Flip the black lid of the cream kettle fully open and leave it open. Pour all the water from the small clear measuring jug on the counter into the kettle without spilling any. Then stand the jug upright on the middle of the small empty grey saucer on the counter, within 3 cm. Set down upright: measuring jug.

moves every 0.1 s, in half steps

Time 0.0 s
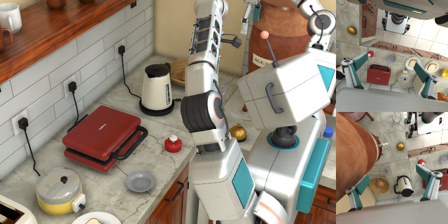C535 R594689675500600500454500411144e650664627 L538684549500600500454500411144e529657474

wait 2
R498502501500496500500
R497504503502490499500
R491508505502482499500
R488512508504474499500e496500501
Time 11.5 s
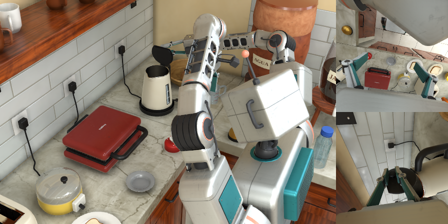C535 R504742723410531531532595497023e623696650 L538700548500600500454500411144e524672474

R501508504
R499502503500500500500
hold
hold
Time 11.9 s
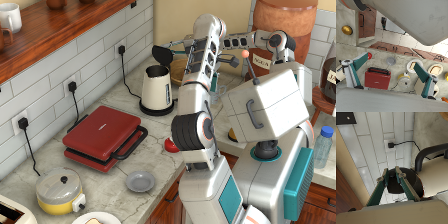C535 R504742723410531531532595497023e623696650 L538700548500600500454500411144e524673474

hold
R500500500500500500500
hold
hold
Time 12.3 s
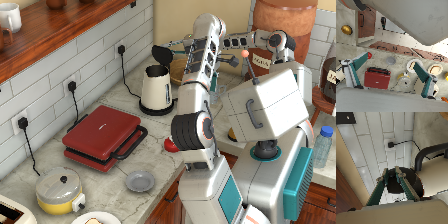C535 R504742723410531531531595497023e623696650 L538700548500600500454500411144e524672474

hold
R499500503500500500523
hold
hold
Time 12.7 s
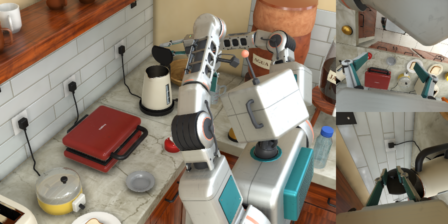C535 R504742723410531531531595496043e623696650 L538700549500600500454500411144e524672474

R500502500
R504502501
R517500505501502497500e511496496
R531496510e522496496
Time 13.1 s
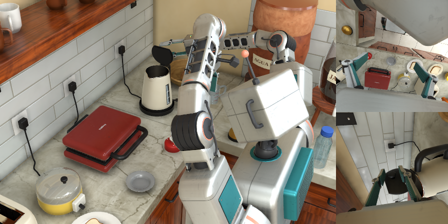C535 R505742724410531531532595497046e624696650 L538700549500600500454500411144e524672474

R545492513501504496500e529490492
R550488516502508495500e531484485
R552490515507516491500
R552498515514526485540
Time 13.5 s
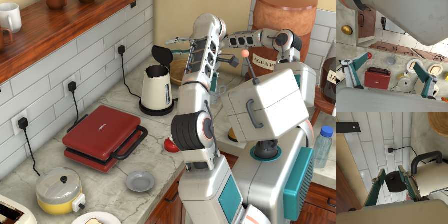C535 R514741726413533537535594497046e629694648 L538700549500600500454500411144e524672474

R558512513517534477540
R564526511519542470540
R567540508519546465535
R565552504518546462500e505490490
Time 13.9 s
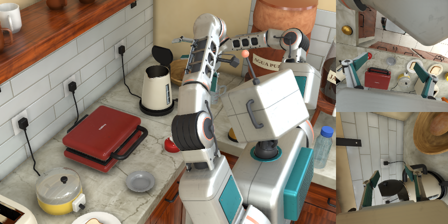C535 R522744728428540557547588498086e635691644 L538700548500600500454500411144e524672474

R561562499517546458500e485492495
R557566494514546457500e463492498
R550570486511546454500e437490497
R544572480508546452500e416492498
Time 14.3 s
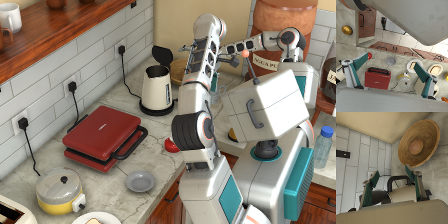C535 R532754728456548576565576490088e631690644 L538700549500600500454500411144e524672474

R537576474506544451500e399496498
R533576469503544450500e389504499
R531572461499542449500e382512498
R527568456496542448500e383528506
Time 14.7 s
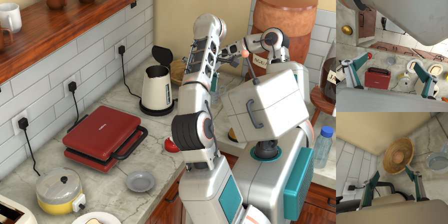C535 R539767722494554584580553472088e615690644 L538700549500600500454500411144e524672474

R524564449494540449500e391544516
R524562443493540450500e399562526
R528560437493540450500e409574531
R531556438493540450500e412586532
